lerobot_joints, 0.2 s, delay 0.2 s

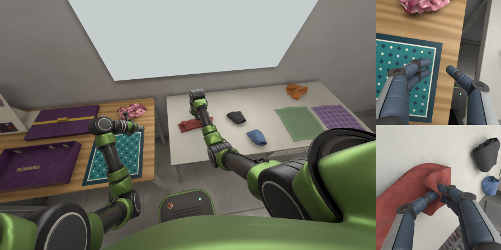R joints -6 26 78 4 -102 113, 599 -234 839, -16 -56 -81, -23 -78 58, 0, tips 0 -10 145, 12 6 147, -12 6 147. L joints 10 5 120 45 -105 92, 538 215 932, 39 1 -92, 1 -100 0, 30, tips 0 24 145, 12 -23 146, -12 -23 147. Torso joints 597. Base. Head -11 57. Camera 103 -13 1589, 53 -10 -84, -19 -98 0
{"right_j1.pos": -6.0, "right_j2.pos": 25.8, "right_j3.pos": 78.1, "right_j4.pos": 4.0, "right_j5.pos": -102.0, "right_j6.pos": 113.1, "right_grip.pos": 0, "right_thumb_x.pos": 0.0, "right_thumb_y.pos": -9.5, "right_thumb_z.pos": 144.8, "right_index_x.pos": 11.5, "right_index_y.pos": 6.3, "right_index_z.pos": 147.1, "right_middle_x.pos": -11.5, "right_middle_y.pos": 5.9, "right_middle_z.pos": 147.3, "left_j1.pos": 9.9, "left_j2.pos": 5.5, "left_j3.pos": 120.4, "left_j4.pos": 44.8, "left_j5.pos": -104.9, "left_j6.pos": 92.5, "left_grip.pos": 24, "left_thumb_x.pos": 0.0, "left_thumb_y.pos": 24.0, "left_thumb_z.pos": 145.3, "left_index_x.pos": 11.5, "left_index_y.pos": -22.7, "left_index_z.pos": 146.5, "left_middle_x.pos": -11.5, "left_middle_y.pos": -22.8, "left_middle_z.pos": 146.7, "t1.pos": 596.9, "forward.pos": 0.0, "left.pos": 0.0, "turn_left.pos": 0.0, "pan.pos": -10.8, "tilt.pos": 57.0}

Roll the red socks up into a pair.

{"right_j1.pos": -6.0, "right_j2.pos": 25.8, "right_j3.pos": 78.1, "right_j4.pos": 4.0, "right_j5.pos": -102.0, "right_j6.pos": 113.1, "right_grip.pos": 21, "right_thumb_x.pos": 0.0, "right_thumb_y.pos": -21.4, "right_thumb_z.pos": 145.4, "right_index_x.pos": 11.5, "right_index_y.pos": 20.1, "right_index_z.pos": 146.8, "right_middle_x.pos": -11.5, "right_middle_y.pos": 20.7, "right_middle_z.pos": 146.8, "left_j1.pos": 9.9, "left_j2.pos": 5.5, "left_j3.pos": 120.4, "left_j4.pos": 44.8, "left_j5.pos": -104.9, "left_j6.pos": 92.5, "left_grip.pos": 24, "left_thumb_x.pos": 0.0, "left_thumb_y.pos": 24.2, "left_thumb_z.pos": 145.3, "left_index_x.pos": 11.5, "left_index_y.pos": -22.6, "left_index_z.pos": 146.5, "left_middle_x.pos": -11.5, "left_middle_y.pos": -23.1, "left_middle_z.pos": 146.8, "t1.pos": 596.9, "forward.pos": 0.0, "left.pos": 0.1, "turn_left.pos": 0.0, "pan.pos": -10.8, "tilt.pos": 57.0}
